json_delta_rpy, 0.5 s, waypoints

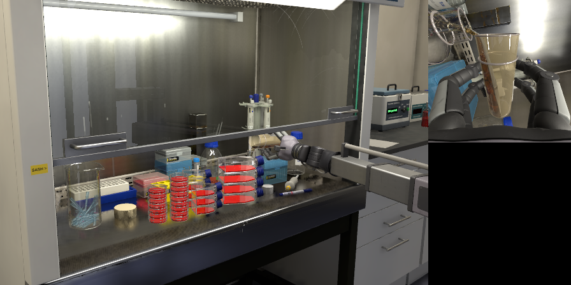R 1039 -190 967, 100 2 10, -9 -14 99, 48, tips 18 -33 146, 18 31 146, -18 30 146, -18 -32 146. Camera -147 1070 1296, 75 -63 -19, -64 -77 1

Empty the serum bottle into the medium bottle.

{"arm": {"position": {"x": -0.8, "y": 0.9, "z": 1.9}, "rotation": {"roll": -2.3, "pitch": -0.3, "yaw": -0.3}, "grip": 0.26, "thumb": {"thumb_x": 0.0, "thumb_y": 15.0, "thumb_z": -3.6}, "index": {"index_x": 0.0, "index_y": -22.4, "index_z": -6.4}, "middle": {"middle_x": 0.0, "middle_y": -22.4, "middle_z": -6.3}, "ring": {"ring_x": 0.0, "ring_y": 23.1, "ring_z": -6.5}}}
